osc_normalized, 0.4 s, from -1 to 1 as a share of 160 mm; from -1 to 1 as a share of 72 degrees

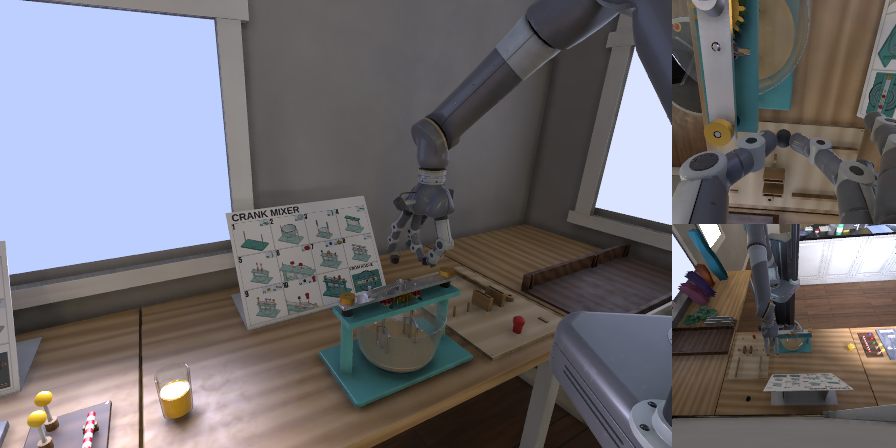R 484 299 998, -2 -2 -100, 84 55 -3, 12, tips 0 -20 176, 30 95 176, 0 16 178, -30 97 176. Base. Camera -318 446 1342, 94 8 -32, 9 -100 1

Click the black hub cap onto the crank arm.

[-0.534, 0.292, 0.169, -0.004, 0.003, -0.002, 1.00, 0.000, 0.000, 0.000, 0.000, 0.000, 0.000, 0.000, 0.000, 0.000, 0.000, 0.000, 0.000, 0.000, 0.000, 0.000]
